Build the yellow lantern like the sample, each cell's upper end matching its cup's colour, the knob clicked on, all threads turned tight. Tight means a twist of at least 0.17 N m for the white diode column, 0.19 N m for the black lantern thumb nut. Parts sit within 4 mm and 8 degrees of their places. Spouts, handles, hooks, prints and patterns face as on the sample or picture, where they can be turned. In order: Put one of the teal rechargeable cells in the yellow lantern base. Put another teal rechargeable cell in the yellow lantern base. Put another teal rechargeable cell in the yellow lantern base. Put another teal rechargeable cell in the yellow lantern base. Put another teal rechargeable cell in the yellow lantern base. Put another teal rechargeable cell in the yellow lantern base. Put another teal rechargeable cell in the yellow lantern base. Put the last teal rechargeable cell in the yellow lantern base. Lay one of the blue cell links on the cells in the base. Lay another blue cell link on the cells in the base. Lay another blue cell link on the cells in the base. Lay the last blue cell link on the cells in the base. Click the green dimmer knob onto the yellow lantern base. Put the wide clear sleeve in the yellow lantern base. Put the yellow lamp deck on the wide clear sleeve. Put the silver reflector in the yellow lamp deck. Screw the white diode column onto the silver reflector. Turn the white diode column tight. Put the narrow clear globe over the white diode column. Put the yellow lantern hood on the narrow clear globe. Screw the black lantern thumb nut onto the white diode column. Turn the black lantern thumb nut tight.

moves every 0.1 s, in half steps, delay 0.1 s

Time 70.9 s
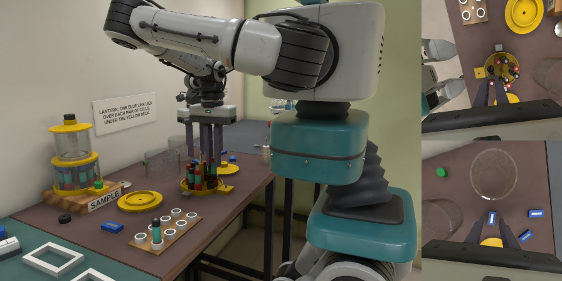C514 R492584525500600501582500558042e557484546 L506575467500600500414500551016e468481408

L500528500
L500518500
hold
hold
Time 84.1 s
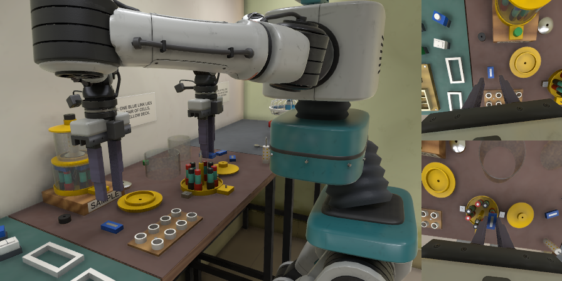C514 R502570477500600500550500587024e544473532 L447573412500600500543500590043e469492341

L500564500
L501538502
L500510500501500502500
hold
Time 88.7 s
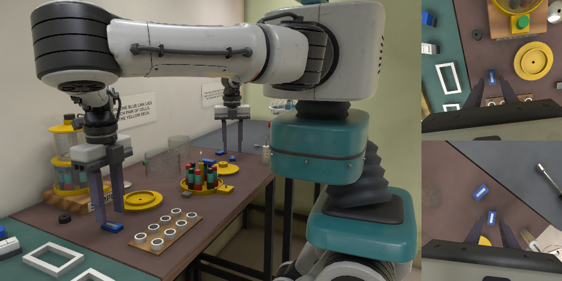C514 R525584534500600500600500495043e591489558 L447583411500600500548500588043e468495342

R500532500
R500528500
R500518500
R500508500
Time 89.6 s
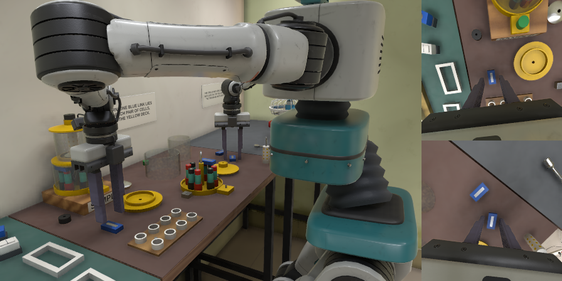C514 R525591534500600500600500495043e589491558 L447583411500600500548500588043e468495342

hold
hold
hold
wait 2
R500472500
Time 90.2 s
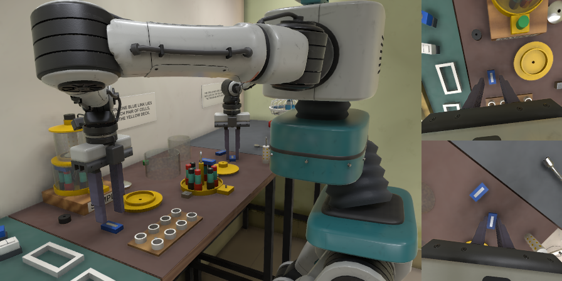C514 R525591534500600500600500494024e589491558 L447583411500600500548500588043e468495342

R498442497500502500500
R495424480500508500500
R490420462500514500500
R483426443500516500500e473460490
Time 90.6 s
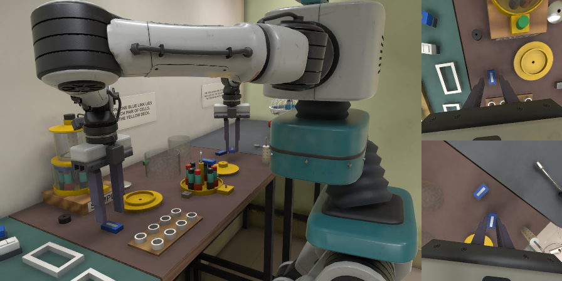C514 R525580532500600500600500492024e591488558 L447583411500600500548500588043e468495342

R480436429500516500500
R477446421499516498500
R475454417499514498500
R473462414500514500500
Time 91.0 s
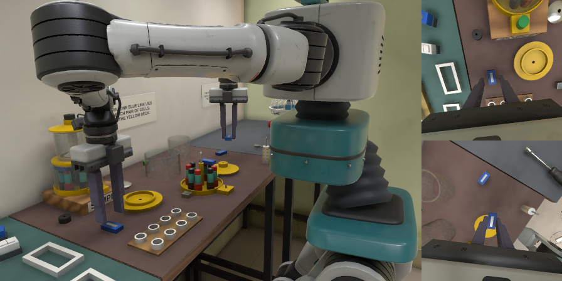C514 R520565517500600500598500479024e583480555 L447583411500600500548500588043e468495342

R473468409498516501500e429466465
R474474407498516501500e428466459
R472478408500516500500e427470454
R472486408500516500500e426476448
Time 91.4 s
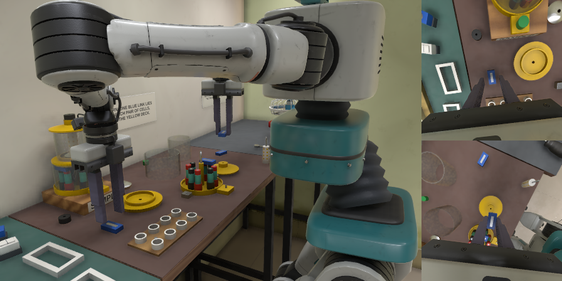C514 R515558497500600500595500468024e567472548 L447583411500600500548500588043e468495342

R471490406498516501500e429482444
R473500405498516501500e429488442
R473512409498514501500e432496438
R478532430498512501500
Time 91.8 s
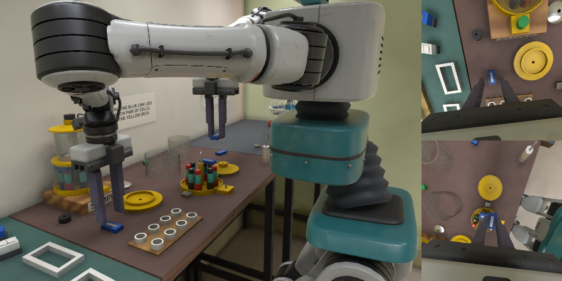C514 R509556476500600501590500456024e550468535 L447583411500600500548500588043e468495342

R486548452498510501500
R492556479498506501500
R497556495
R500536500
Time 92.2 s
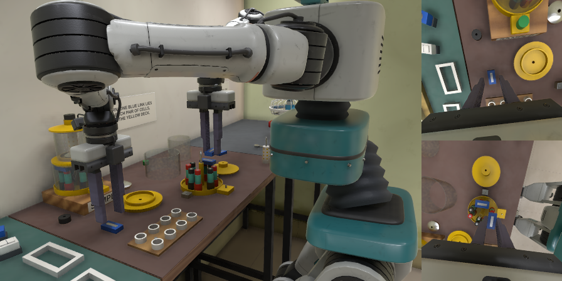C514 R505565465500600500587500450024e540471526 L447583411500600500548500588043e468495342

hold
hold
hold
hold
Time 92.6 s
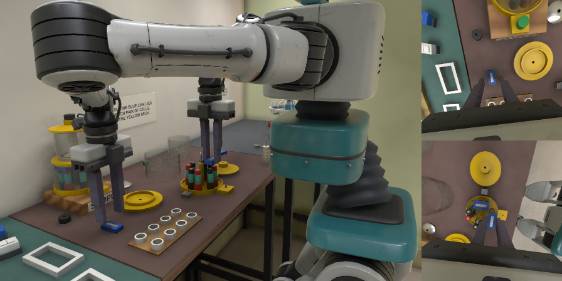C514 R505570465500600500587500450024e539474526 L447583411500600500548500588043e468495342

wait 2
R500512500
R499524498
R499524498
R498518501
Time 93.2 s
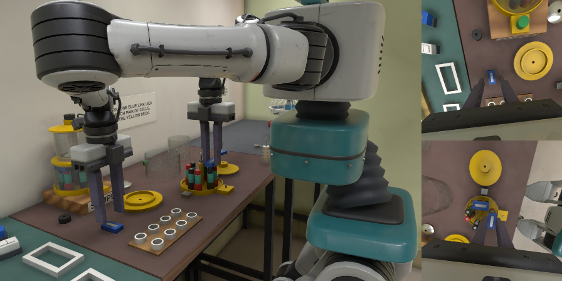C514 R505572464500600500587500450024e538475526 L447583411500600500548500588043e468495342

R500510500
hold
hold
R500500500500500500506
hold
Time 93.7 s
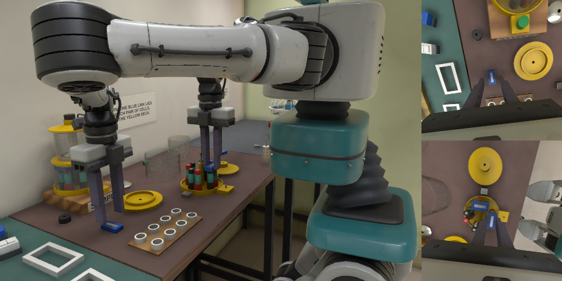C514 R505575464500600500587500450024e537477525 L447583411500600500548500588043e468495342

hold
hold
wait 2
R500494500
R500468500
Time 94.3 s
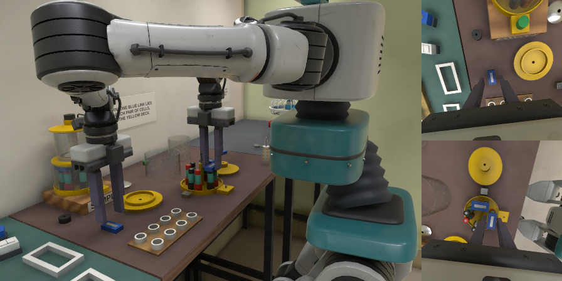C514 R505575464500600500587500450030e537477525 L447583411500600500548500588043e468495342

R501438502
R502420515500502500500e530454513
R504420535500504500500
R507440565500506500500
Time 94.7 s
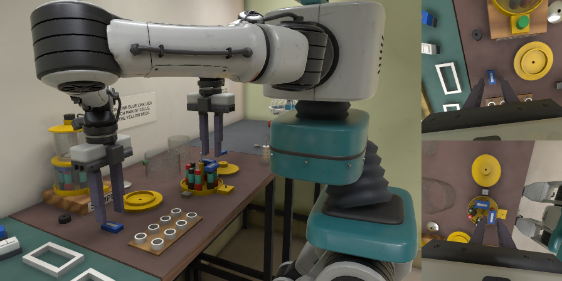C514 R505563466500600500586500449030e541470527 L447583411500600500548500588043e468495342

R512466592502508499513
R514488605501506497500
R514502608499506498500
R512514609500506500500
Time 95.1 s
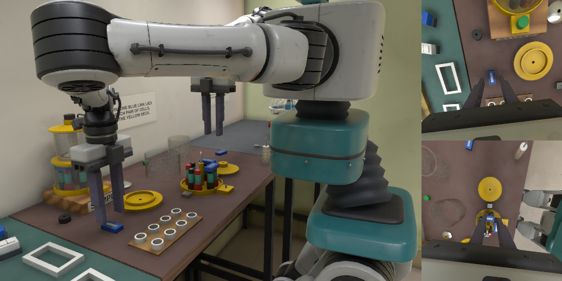C514 R507554484500600500584500445030e555468539 L447583411500600500548500588043e468495342

R512520609502506499500e565518541
R513526606502508499500
R512528604503508501500
R513534603502506499500
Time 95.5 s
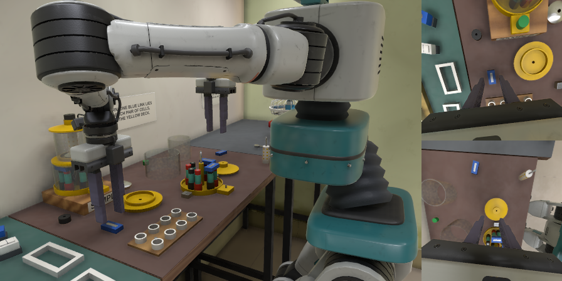C514 R510558508500600499581500441043e571473550 L447584411500600500548500588043e468496342

R512538601502506499500
R510542601503506501500
R510546598501506502500e533524513
R511552595500508500500
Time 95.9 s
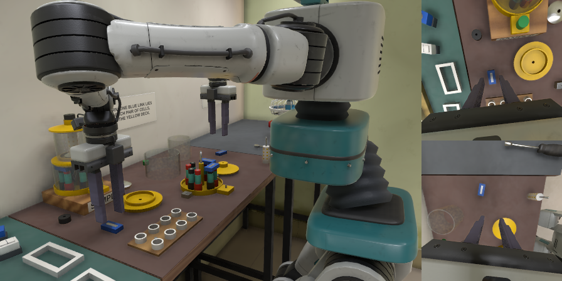C514 R513567531500600500578500437043e582481555 L447583411500600500548500588043e468496342

R510558589502508499500
R508562569503506501500
R504558546501504502500
R502534524
